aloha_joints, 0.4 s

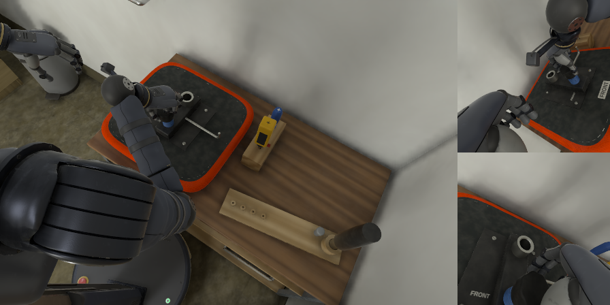R joints 11 7 -37 109 -24 -103 68, 465 -118 171, 0 0 -100, 77 -64 0, 50, tips 12 14 124, 24 79 125, 6 79 125, -10 40 58, -22 40 53. L joints 21 39 -23 125 60 -77 -11, 441 133 299, 6 -9 -99, -54 84 -10, 61, tips 15 -9 125, 21 -85 126, 4 -85 125, -12 -86 122, -27 -88 109. Torso joints 839. Base. Camera 23 -361 902, 43 3 -90, 19 -98 6
[0.359, 0.684, -0.407, 2.186, 1.048, -1.348, -0.194, 0.64, 0.015, -0.009, 0.125, 0.021, -0.085, 0.126, 0.004, -0.085, 0.125, -0.012, -0.086, 0.122, -0.027, -0.088, 0.109, 0.198, 0.118, -0.637, 1.903, -0.423, -1.801, 1.184, 0.52, 0.012, 0.014, 0.124, 0.024, 0.079, 0.125, 0.006, 0.079, 0.125, -0.010, 0.040, 0.058, -0.022, 0.040, 0.053, 0.839, 0.000, 0.000, 0.000]

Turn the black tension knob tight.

[0.357, 0.686, -0.404, 2.181, 1.052, -1.344, -0.199, 0.64, 0.015, -0.009, 0.125, 0.021, -0.086, 0.126, 0.004, -0.085, 0.125, -0.012, -0.086, 0.122, -0.027, -0.088, 0.109, 0.221, 0.466, -0.661, 2.032, 0.159, -1.350, 0.613, 0.58, 0.014, 0.012, 0.124, 0.024, 0.081, 0.125, 0.006, 0.081, 0.125, -0.009, 0.040, 0.060, -0.021, 0.039, 0.055, 0.839, 0.000, 0.000, 0.000]
